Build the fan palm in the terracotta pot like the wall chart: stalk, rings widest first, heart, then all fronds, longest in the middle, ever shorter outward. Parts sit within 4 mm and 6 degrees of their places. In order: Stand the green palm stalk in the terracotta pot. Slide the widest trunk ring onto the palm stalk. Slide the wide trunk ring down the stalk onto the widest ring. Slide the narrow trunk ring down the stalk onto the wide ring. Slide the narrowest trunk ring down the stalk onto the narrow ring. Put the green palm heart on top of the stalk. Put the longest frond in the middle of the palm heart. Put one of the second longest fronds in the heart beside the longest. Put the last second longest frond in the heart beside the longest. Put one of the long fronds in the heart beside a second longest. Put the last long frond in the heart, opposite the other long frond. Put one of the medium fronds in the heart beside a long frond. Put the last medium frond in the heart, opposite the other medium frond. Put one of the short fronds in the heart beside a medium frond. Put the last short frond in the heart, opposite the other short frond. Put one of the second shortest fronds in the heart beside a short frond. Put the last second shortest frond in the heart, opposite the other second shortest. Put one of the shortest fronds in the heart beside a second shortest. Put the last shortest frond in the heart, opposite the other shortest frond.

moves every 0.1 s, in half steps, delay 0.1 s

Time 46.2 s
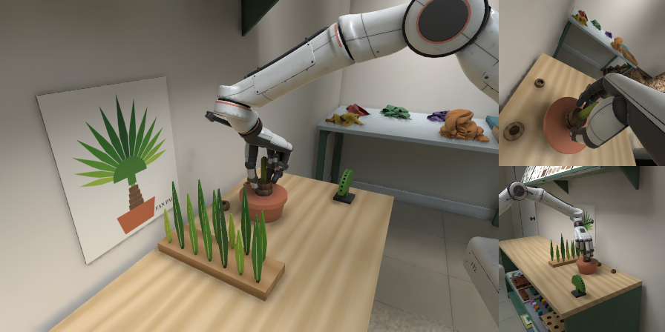C524 R511597449500600501570500571054t520528677i534604678m508603678r486559582l468558574e573493374

R502494498t500499500i500501500m501502500r500500504l502497505
R502474498i500502500r500500503l501499506
R502450500r500500503
R502428500r500500503
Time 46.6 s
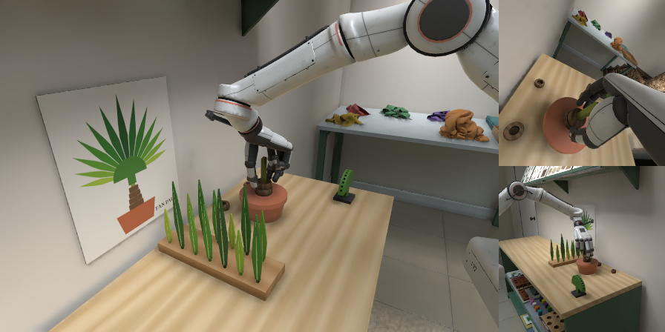C524 R511595448500600501570500571057t521528677i534605678m509606678r486557589l470555581e574492373

R502418498500500500500r500500503
R502418498
R500428498500498500500i500499500m500499500
R494456502500494500500r500500501
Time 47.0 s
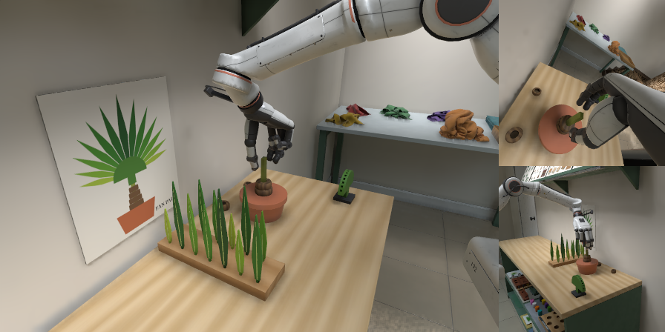C524 R511579448499600501570500571057t521527677i534606678m509606678r486557593l470555584e578487371

R486486507500486498500
R473518514500476498500
R461532518500468500500
R455536519500464500500
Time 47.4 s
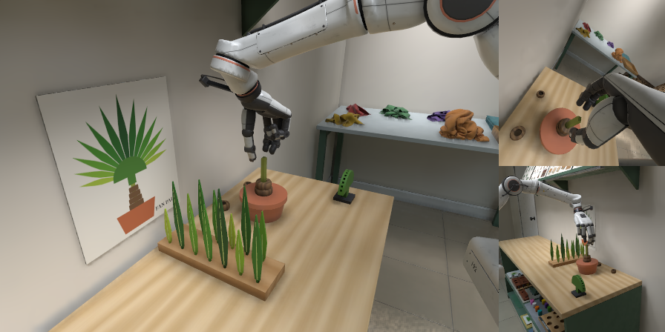C524 R508574450500600501564499577057t521527677i534605678m509605678r486557594l470555584e578487371

R453540517502464500500
R453544515502464502500
R453550513500462502500
R455556513500462502500
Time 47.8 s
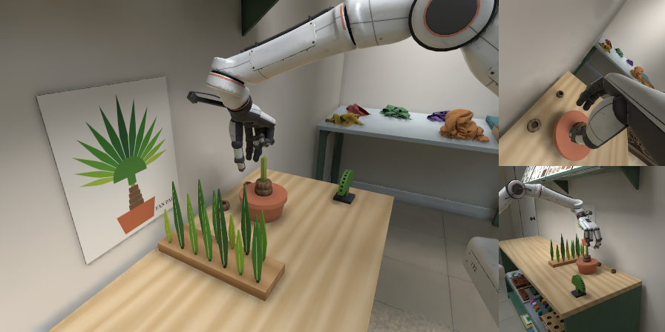C524 R497584454502600500539499592057t521527677i534605678m509605678r486557594l470555584e574491372

R454564509500464504500
R456568505500464504500
R460574501500464504500
R464574500500466504500
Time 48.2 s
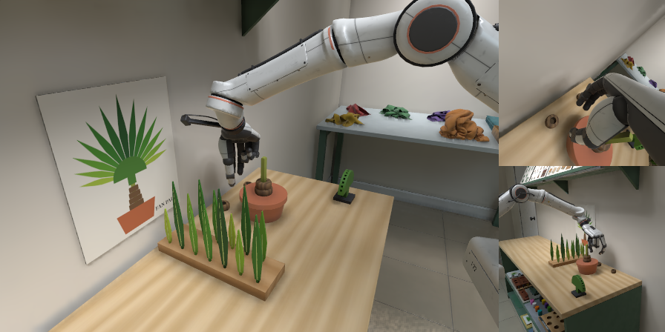C524 R488596456502600500515500599057t521527677i534605678m509605678r486557594l470555584e571497375

R468566500502468506500
R476550500502476506500
R486534499500484504500
R492516499
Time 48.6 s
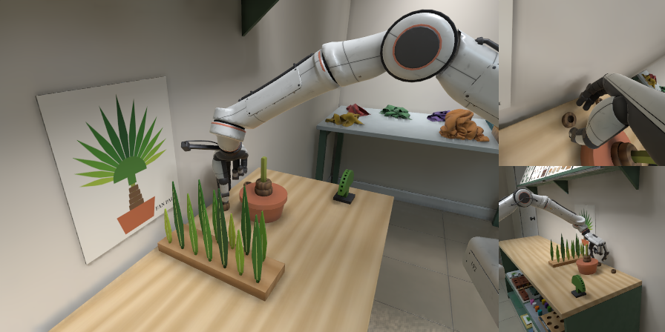C524 R480611456501600500490500599057t521527677i534605678m509605678r486557594l470555584e568503377

hold
hold
hold
R502514500t500506500i500493500m500494500
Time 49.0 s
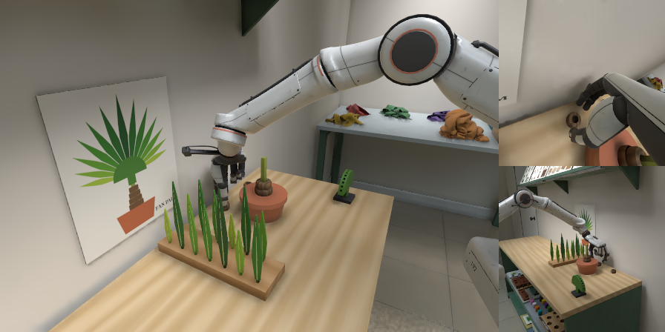C524 R478614456500600500485500599057t521527677i534605678m509605678r486557594l470555584e568503377

R504528502t500512500i500487500m500488500
R504532502t500512500m500488500
R502520500t500504500m500494500
R502510498m500499500
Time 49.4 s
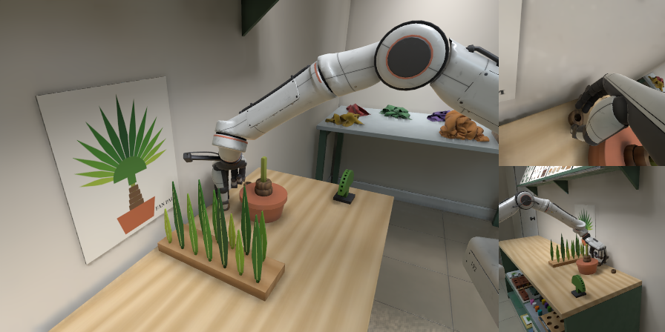C524 R478619456500600500485500599036t521537677i534594679m509595678r486557594l470555584e567506378

R502504498t501506499i499496499m499497499r500500499l500500499
Rt502513497i499494498m499495498r500500496l501501496
Rt502516496i499492498m500493497
Rt501514497m500494498r500500496l501501496
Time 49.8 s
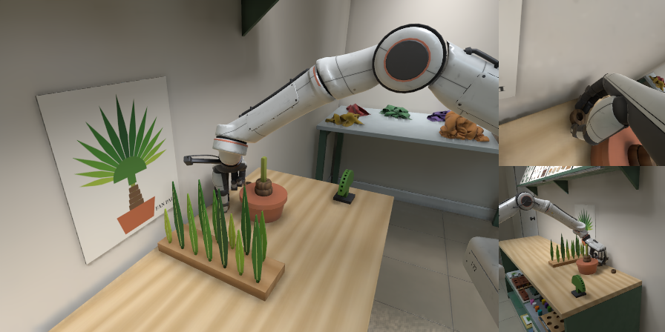C524 R478621456500600500485500599035t521537677i534593678m509593678r486557592l470556583e566507378

Rt501515497i499491498m500493498r500500496l501501497
Rr500500496l501501497
Rt501514497r500501496l500501497
Rt501513497m500494498r500501496l500501497
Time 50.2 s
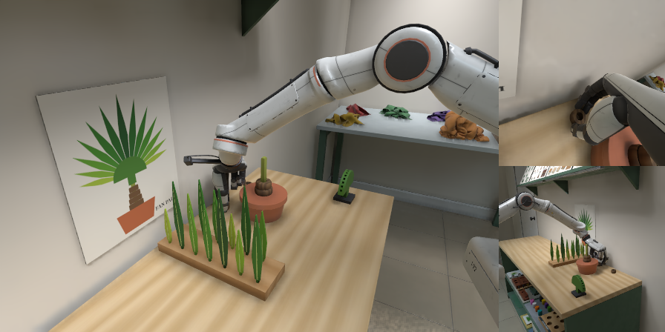C524 R478621456500600500485500599034t521538677i534593678m509593678r486557587l470557578e566507378

Rt501512497i499493498r500501496l500501497
Rt501511497m500495498r499501496l500501497
Rt501511498
Rr499502498l500501498
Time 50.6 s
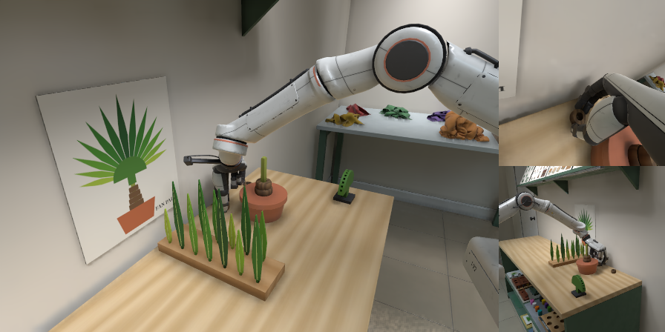C524 R478621456500600500485500599034t521537677i534592678m509593678r486558582l470559574e566507378

Rt501514497i499493498m500494498
Rr500502499
Rr500502499
Rm499495499
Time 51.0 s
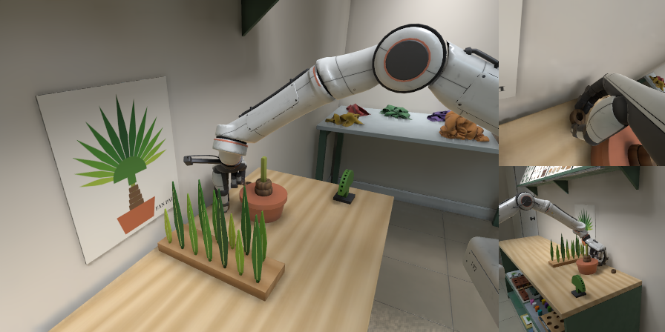C524 R478621456500600500485500599034t521537677i534592678m509593678r486560580l469560572e566507378

hold
hold
R502476498
R506454498500502502500t502512497i498493499m500495498
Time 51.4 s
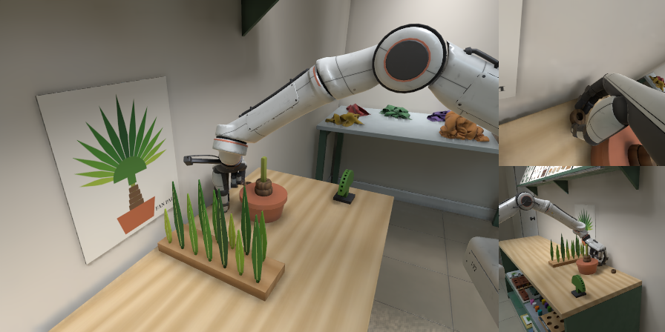C524 R478621456500600500485500599034t521537677i534592678m509593678r486561580l469560572e566507378

R514426495500508502500
R526414492500512500500
R530402492500514500500
R534402492500516500500
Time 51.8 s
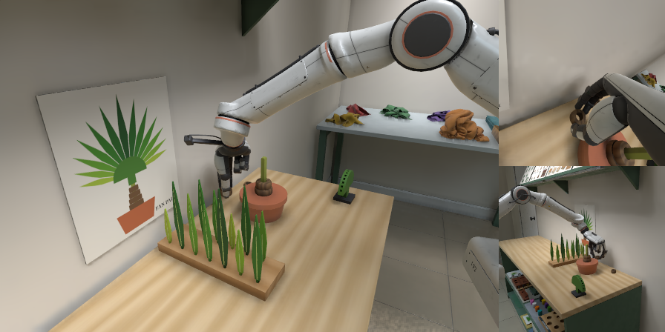C524 R482605455498600501492499600034t521537676i534593679m509593678r486561580l469560572e570498376

R540402492500516500500t501511498
R543406489500516500500
R549408489500516500500
R555412489500518498500t500511498m500496499
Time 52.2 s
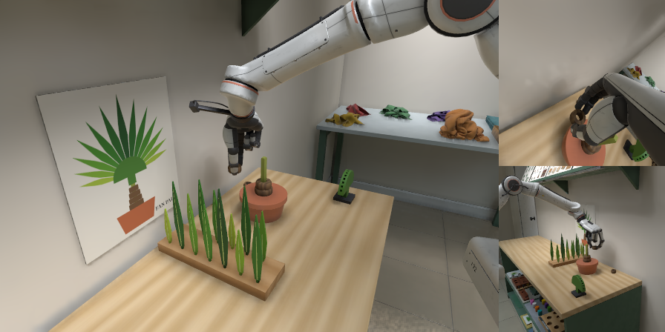C524 R489587454497600502502498600034t521537677i534593679m509592678r486561580l469560572e578486371

R563420486498518498500i499494498
R567438484496518496500
R569460484496518496500
R563484484496516494500
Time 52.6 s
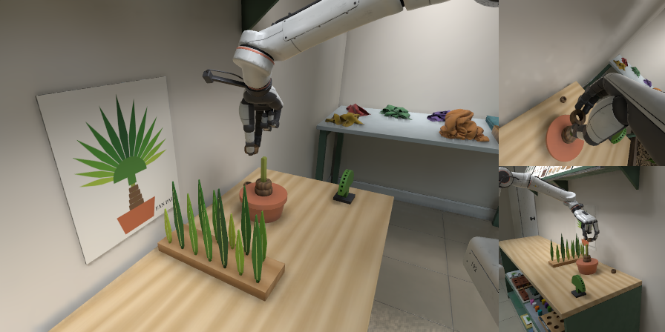C524 R502570451497600502516499599034t520537677i534592678m509593678r486561580l469560572e588476366

R541506489498512494500
R518518495
R506518498t501512497
R504506500498500498500
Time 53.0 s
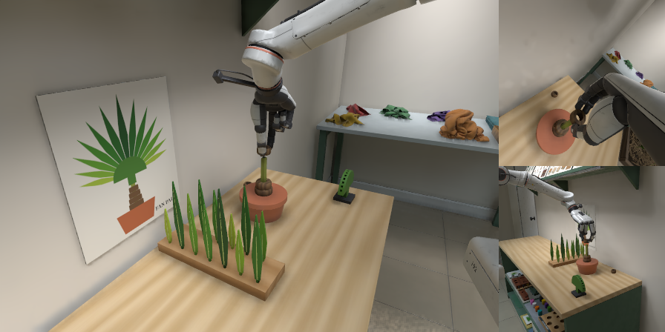C524 R511571449499600500524500597034t520537677i534593678m509593678r486561580l469560572e592473364

hold
Rt501513498i499493499m500495498
Rt501513497i499492498
Rm500494498
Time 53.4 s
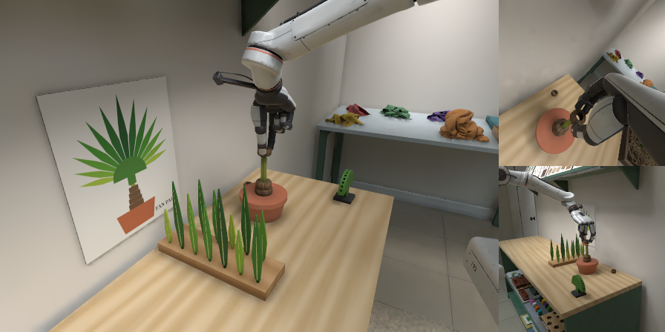C524 R511571449500600499524501597034t520537677i534593679m509593678r486561580l469560572e591473365

Rt501512497
hold
hold
R500502498
R500506496
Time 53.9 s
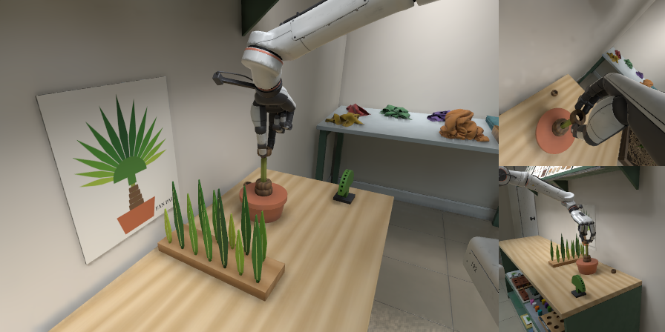C524 R511571449500600499524501597034t520537676i534592678m509592678r486561580l469560572e591473365

R500508498
R502508498
R502508500
R502508498
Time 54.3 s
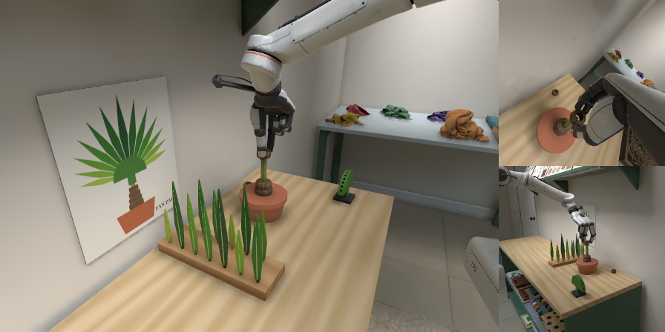C524 R511573449500600500524501597034t520537676i534592678m509592678r486561580l469560572e591474365

R502508498
R502508498
R502508500502500500500
R502508500
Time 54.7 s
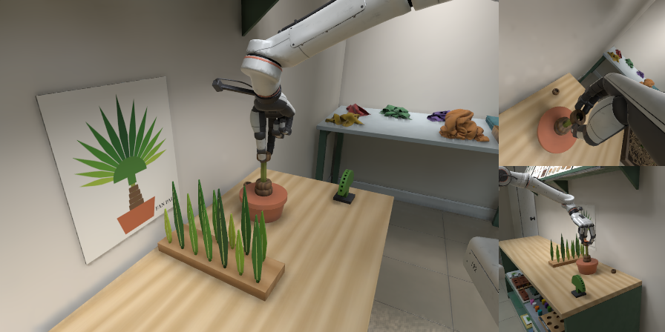C524 R511575449500600500524501597034t520537676i534592678m509592678r486561580l469560572e590474365

R502506498
hold
hold
hold
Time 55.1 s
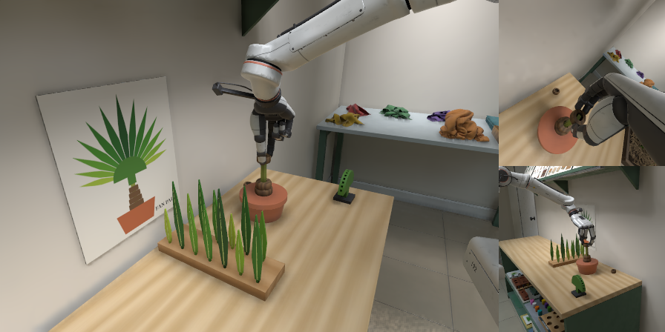C524 R511577449500600500524500597034t520537676i534592678m509592678r486561580l469560572e590474365

R502518500
R502542500
R502558498
R500556498500500502500
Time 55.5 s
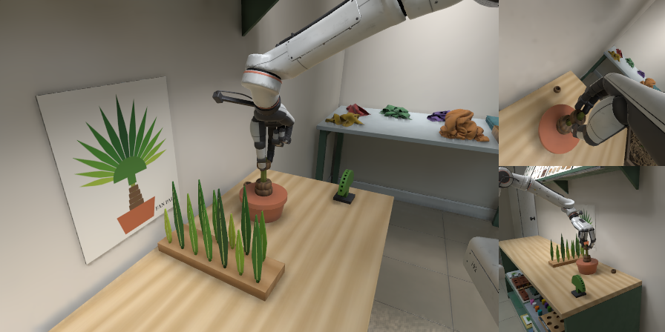C524 R510583449500600500524500597034t520537676i534592678m509592678r486561580l469560572e588476366

R502546498
R504530500
R502512500t502512498i499494499m500495498
hold
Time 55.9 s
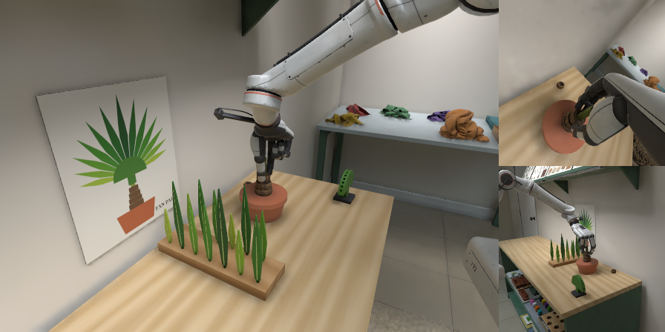C524 R511592449499600500524500597034t520537676i534592678m509592678r486561580l469560572e586478368

hold
hold
Rt501508499i499495499m500497499
Rt500503500i500498500m500499500
Rt500499500i500501500m500501500
